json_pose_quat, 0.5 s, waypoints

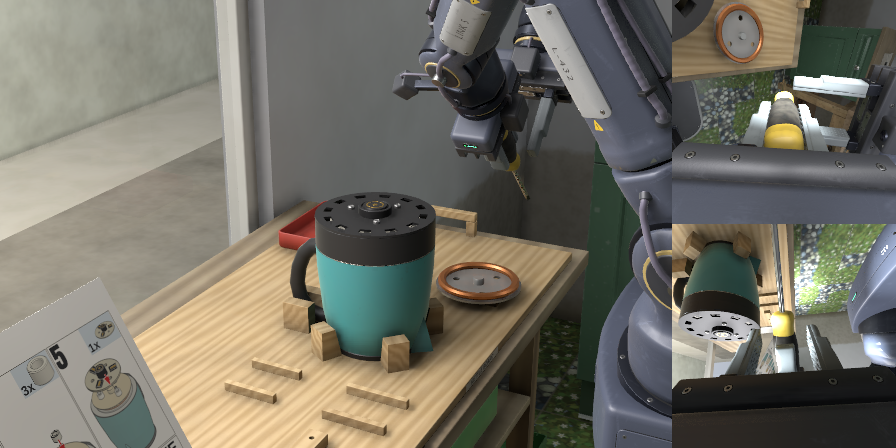R 355 -131 267, 1 66 -75, -100 2 1, 50. L 356 -104 266, 0 -70 -71, 0 -71 70, 29. Base. Camera -36 1041 652, 45 -81 -38, -88 -48 -2
{"right": {"position": [0.355, -0.131, 0.267], "rotation": [0.248, -0.653, 0.670, 0.250], "gripper": 0.050}, "left": {"position": [0.356, -0.104, 0.266], "rotation": [0.381, 0.925, -0.001, -0.001], "gripper": 0.029}, "base": [0.000, 0.000, 0.000]}

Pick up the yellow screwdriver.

{"right": {"position": [0.381, -0.210, 0.283], "rotation": [0.162, -0.820, 0.525, 0.162]}, "left": {"position": [0.358, -0.103, 0.272], "rotation": [0.371, 0.928, -0.031, -0.002], "gripper": 0.000}}
